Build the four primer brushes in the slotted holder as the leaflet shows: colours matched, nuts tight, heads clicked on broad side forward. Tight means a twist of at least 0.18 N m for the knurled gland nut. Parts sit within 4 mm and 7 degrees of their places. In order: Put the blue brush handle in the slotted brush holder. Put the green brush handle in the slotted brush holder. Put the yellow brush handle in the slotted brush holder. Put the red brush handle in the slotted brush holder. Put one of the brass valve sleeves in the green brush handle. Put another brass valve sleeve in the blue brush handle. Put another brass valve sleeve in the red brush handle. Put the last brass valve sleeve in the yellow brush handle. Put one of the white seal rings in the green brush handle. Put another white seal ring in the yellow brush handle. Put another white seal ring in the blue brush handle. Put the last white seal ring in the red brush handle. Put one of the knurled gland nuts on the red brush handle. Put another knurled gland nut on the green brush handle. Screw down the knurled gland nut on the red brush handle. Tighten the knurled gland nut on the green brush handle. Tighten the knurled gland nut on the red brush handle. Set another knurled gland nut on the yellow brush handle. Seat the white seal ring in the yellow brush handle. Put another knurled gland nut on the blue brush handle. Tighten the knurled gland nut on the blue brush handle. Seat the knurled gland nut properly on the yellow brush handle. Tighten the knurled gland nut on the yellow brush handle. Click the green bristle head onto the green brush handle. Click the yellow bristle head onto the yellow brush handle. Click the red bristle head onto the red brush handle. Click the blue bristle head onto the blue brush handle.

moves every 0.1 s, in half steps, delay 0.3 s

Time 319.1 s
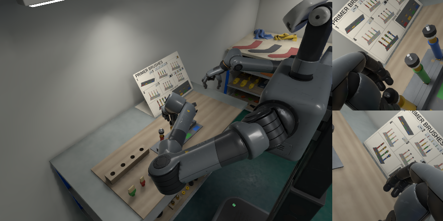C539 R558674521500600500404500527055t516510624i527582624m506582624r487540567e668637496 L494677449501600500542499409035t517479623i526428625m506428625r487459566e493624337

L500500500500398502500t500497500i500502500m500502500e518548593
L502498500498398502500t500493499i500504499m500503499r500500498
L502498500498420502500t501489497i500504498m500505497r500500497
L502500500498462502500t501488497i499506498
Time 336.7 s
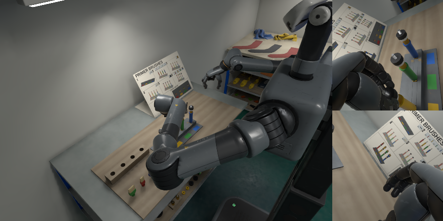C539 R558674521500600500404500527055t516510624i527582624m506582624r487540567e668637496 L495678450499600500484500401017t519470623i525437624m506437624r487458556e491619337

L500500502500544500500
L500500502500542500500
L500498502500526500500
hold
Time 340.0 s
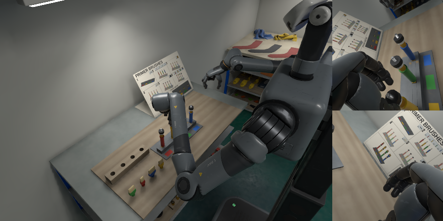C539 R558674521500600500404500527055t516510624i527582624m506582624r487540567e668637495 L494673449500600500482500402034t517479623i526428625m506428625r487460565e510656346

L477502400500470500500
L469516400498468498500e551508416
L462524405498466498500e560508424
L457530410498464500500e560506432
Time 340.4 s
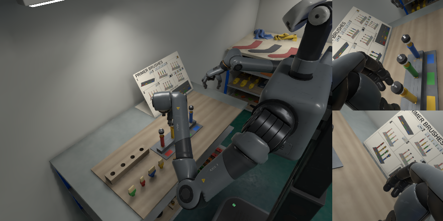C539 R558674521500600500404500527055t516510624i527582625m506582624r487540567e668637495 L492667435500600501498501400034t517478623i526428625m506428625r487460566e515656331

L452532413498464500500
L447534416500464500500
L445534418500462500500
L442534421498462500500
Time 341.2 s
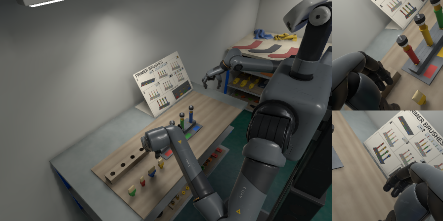C539 R558674521500600500404500527055t516510624i527582624m506582624r487540567e668637496 L471680396501600501550500413034t517478623i526428625m506428625r487460566e538658309

L432536432500472500500
L442530444500478502500
L455522459500486502500
L476512479498492502500
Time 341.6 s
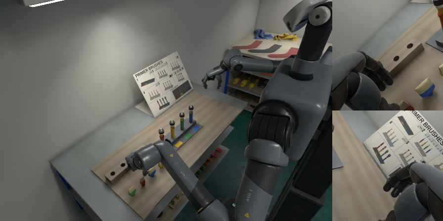C539 R558674521500600500404500527055t516510624i527582625m506582624r487540567e668637496 L457688380501600501569500428034t517478623i526428625m506428625r487460566e541658308

hold
L500500500500500500500
hold
hold
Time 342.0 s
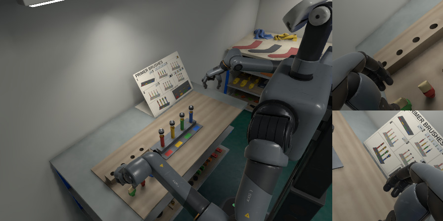C539 R558674521500600500404500527055t516510624i527582624m506582624r487540567e668637496 L449692372500600500576500435034t517478623i526428625m506428625r487460566e541658309

L505524495t500498500i500503500m500503500
L508546491t500497500i500502500m500502500
L505550493t501488498i500506499m500506498r500499498
L500544498t500496500i500504500m500504500r500499500
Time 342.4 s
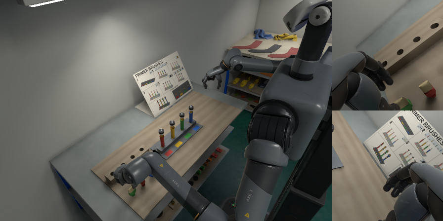C539 R558674521500600500404500527055t516510624i527582624m506582624r487540567e668637496 L448692372500600500576500435034t517478623i526428625m506428625r487460566e541659309

L500534500t500497500i500504500m500505500r500500501
L500524502t499500501i500503501m500503501
Lt499498500i500504500m500505500
L500504500t500497500i500505500m500505500
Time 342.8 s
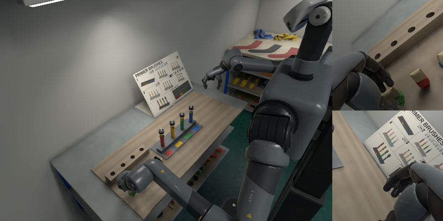C539 R558674521500600500404500527055t516510624i527582624m506582624r487540567e668637496 L449703371500600500576500435021t517471623i525433624m506433624r487459566e544660310

Lt500496500i499506500m500505500
Li500505500m500505500
Lt500497500i499506500m500505500
L500496500t500501500m500505500
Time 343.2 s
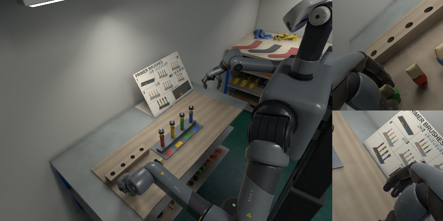C539 R558674521500600500404500527055t516510624i527582624m506582624r487540567e668637496 L449705371500600500576500435015t517470623i525438625m506439625r487460567e544661310

L500486500t501491497i500505498m500504498r500500499
L502472500t502479493i499509496m500508495r500500497
L504448503t504468487i499513494m500512493e496496497
L508428510i499514494m500512493r500500497
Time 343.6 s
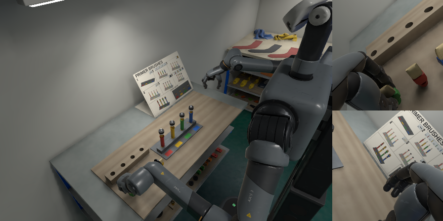C539 R558674521500600500404500527055t516510624i527582624m506582624r487540567e668637496 L449705371500600500576500435011t517470624i524442625m506443625r487460567e544661310

L517416528i499516493m500513493r500500497
L526414542r500500497
L534420556r500500497
L540432565
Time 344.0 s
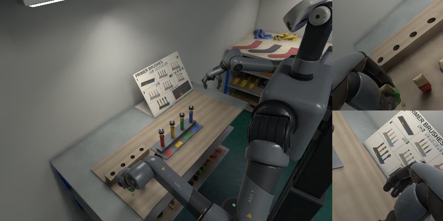C539 R558674521500600500404500527055t516510624i527582624m506582624r487540567e668637496 L450695372500600500576500435007t517466623i524442625m506443624r487460564e543660309

L543442572500502500500r500500497
L546450576
L549456581
L551462581r500499498
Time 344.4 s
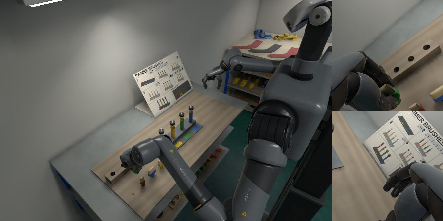C539 R558674521500600500404500527055t516510624i527582624m506582624r487540567e668637496 L458676386500600500576500435007t517466623i524442625m506443624r487460560e536659312

L553468584
L552472586500502498500
L554474586r500498499
L554476586500502500500
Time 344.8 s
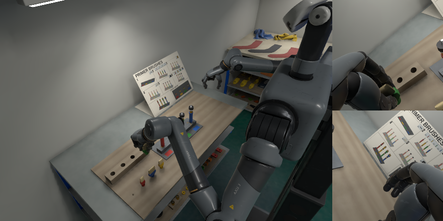C539 R558674521500600500404500527055t516510624i527582624m506582624r487540567e668637496 L469667403499600500576501434007t517466623i524442625m506443624r487459558e528660320

L554480586
L554484586
L554488586
L556490587
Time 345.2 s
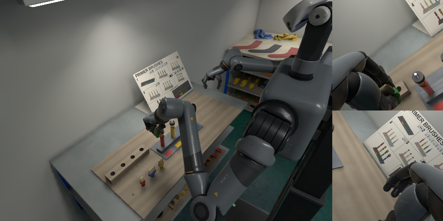C539 R558674521500600500404500527055t516510624i527582624m506582624r487540567e668637496 L481662422500600500575500434007t517466623i524442625m506443624r486457556e519661334

L556494587
L556496587500502500500
L556502587
L555508582
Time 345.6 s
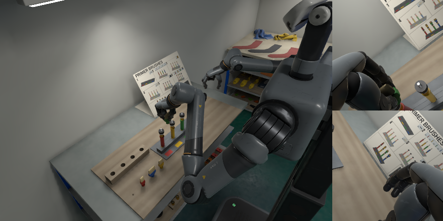C539 R558674521500600500404500527055t516510624i527582624m506582624r487540567e668637496 L493659441500600500575500434007t517466623i524442625m506443624r486457556e514660352

L546514566
L535514548
L518508524
L505502505
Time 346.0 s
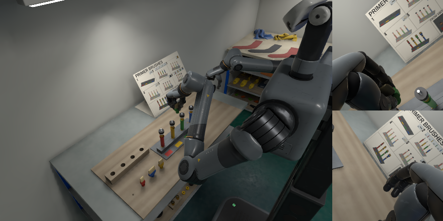C539 R558674521500600500404500527055t516510624i527582624m506582624r487540567e668637496 L505660460500600499574500433007t517466623i524442625m506443624r486457556e515659368

hold
L500500498
hold
hold
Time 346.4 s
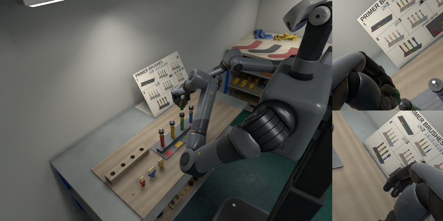C539 R558674521500600500404500527055t516510624i527582624m506582624r487540567e668637496 L508662465500600500574500433007t517466623i524442625m506443624r486457556e516659371

L502504500500504500500
L502510498500508500500
L502512498500510500500
L502512498500508500500
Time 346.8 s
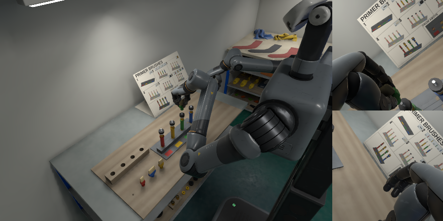C539 R558674521500600500404500527055t516510624i527582624m506582624r487540567e668637495 L508662465500600500574500433007t517466623i524442625m506443624r486457556e516660371

L502510498
L498510500500502500500
L496510501
L496512501
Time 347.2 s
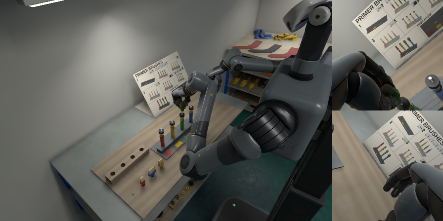C539 R558674521500600500404500527055t516510624i527582625m506582624r487540567e668637495 L509665464500600500570500429007t517466623i524442625m506443624r486457556e516660368

L496512499
L498510500
hold
hold
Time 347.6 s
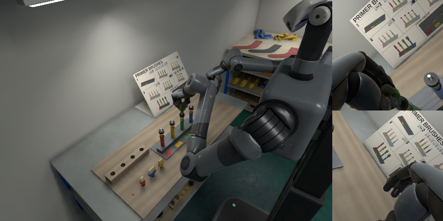C539 R558674521500600500404500527055t516510624i527582624m506582624r487540567e668637495 L508667465500600500569500428007t517466623i524442624m506443624r486457556e516661367

hold
L500522500
L502536498
L500532498
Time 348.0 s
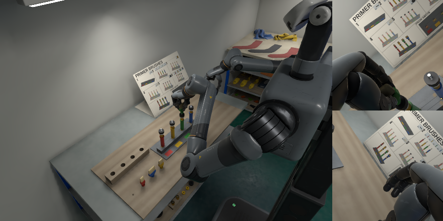C539 R558674521500600500404500527055t516510624i527582624m506582624r487540567e668637495 L508667465499600500569500428007t517466623i524442624m506443624r486457556e516661367

hold
L498522500498500498500
L498518500
L498504500
